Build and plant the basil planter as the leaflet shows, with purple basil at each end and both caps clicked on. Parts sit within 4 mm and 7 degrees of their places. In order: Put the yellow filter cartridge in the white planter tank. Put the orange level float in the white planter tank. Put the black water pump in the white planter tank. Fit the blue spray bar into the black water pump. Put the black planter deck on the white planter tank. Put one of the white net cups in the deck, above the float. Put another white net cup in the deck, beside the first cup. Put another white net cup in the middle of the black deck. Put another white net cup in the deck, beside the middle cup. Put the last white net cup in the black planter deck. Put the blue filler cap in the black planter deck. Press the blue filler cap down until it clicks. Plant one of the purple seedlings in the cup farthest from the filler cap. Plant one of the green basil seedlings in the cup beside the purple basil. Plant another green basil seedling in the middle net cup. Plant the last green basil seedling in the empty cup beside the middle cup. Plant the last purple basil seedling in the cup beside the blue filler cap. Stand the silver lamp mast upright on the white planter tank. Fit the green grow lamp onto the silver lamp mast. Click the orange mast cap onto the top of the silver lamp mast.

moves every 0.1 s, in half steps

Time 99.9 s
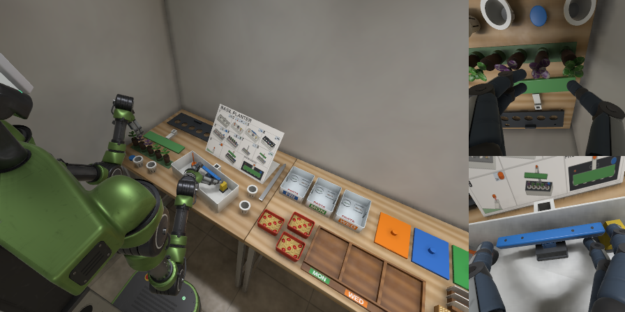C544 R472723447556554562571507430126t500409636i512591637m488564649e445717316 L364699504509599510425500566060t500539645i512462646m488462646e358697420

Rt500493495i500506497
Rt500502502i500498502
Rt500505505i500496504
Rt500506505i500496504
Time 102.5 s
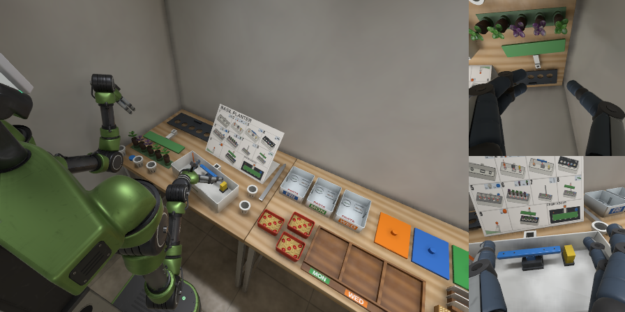C544 R474702434570532563568495427126t500413640i512589638m488564649e445716306 L364660504522591536424492565060t500539645i512462646m488462646e358686432

hold
hold
B503499496
B513492485
B526483471
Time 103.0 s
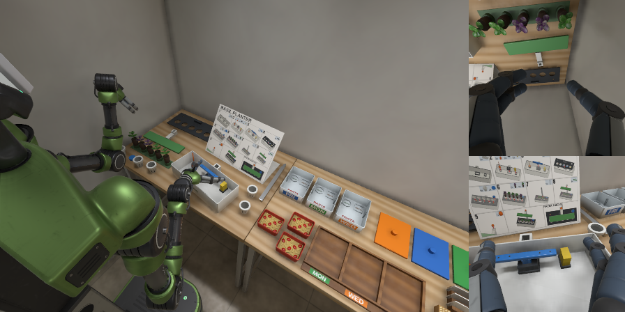C544 R479701433572532561566495425126t500413640i512589638m488564649e447716306 L371660506524590536426493567060t500539645i512462646m488462646e362686434

R511504502 B537475458
B543471451
B543470451
B538474457
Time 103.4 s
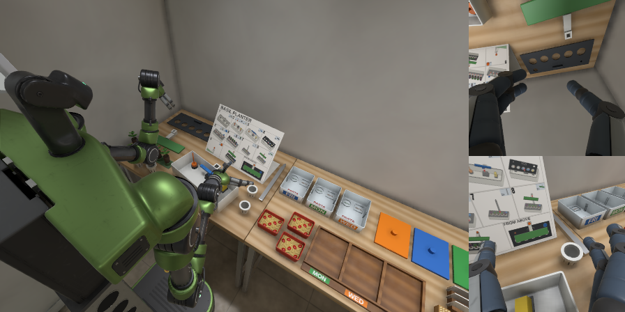C544 R516703430580533550555495416126t500413640i512589638m488564649e462716308 L420661518527591532437492577060t500539645i512462646m488462646e396686446

B527482468
B513491483
B504498489
B505502479
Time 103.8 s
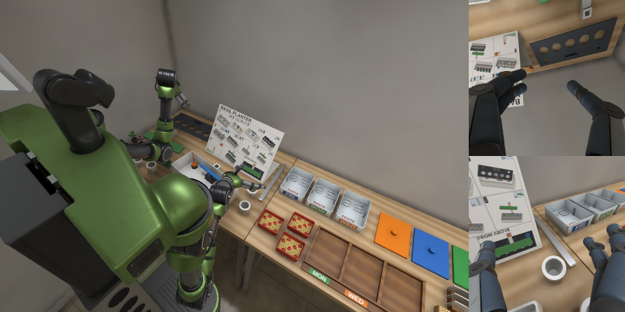C544 R526701425583532546550495414126t500413640i512589638m488564649e469716307 L435660518529591531441492580060t500539645i512462646m488462646e412687450

B512503460
B517503447
B519503444
B517502450
